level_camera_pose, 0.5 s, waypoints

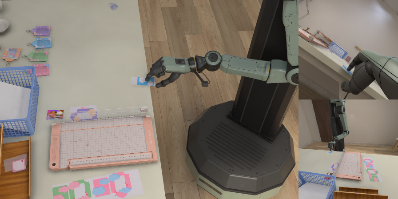R 35 1181 1119, -69 72 -8, -71 -70 -8, 26, tips 19 25 149, 19 88 150, 8 52 90, -14 48 80. Camera 1173, 1 76 65, 100 -1 0
R509795530431572492429430492026t500500500i500500500m500500500r500500500

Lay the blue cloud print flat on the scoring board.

R509794530431572493429430493024i500496500
